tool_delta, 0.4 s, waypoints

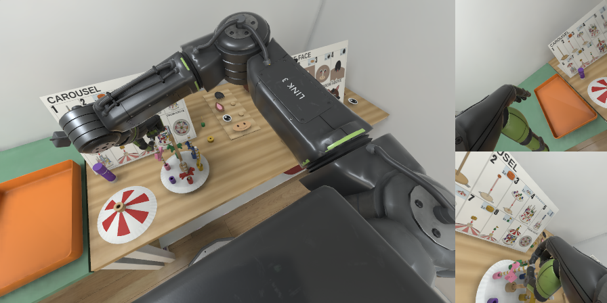R -219 394 316, 18 98 10, -8 -9 99, 0, tips 18 35 106, 19 54 108, 7 46 62, -10 43 56, -22 41 51. L -569 189 -31, 1 100 -1, 48 -1 -88, 96, tips 15 12 123, 21 -106 124, 4 -106 125, -13 -107 122, -28 -104 102. Base. Head -29 54. Camera 586, 0 81 58, 100 0 0

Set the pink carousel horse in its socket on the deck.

R499500501500500499500t501505498i500496498m500500500r500500500l501500501 L500500500500500500500 B500500500 E500500
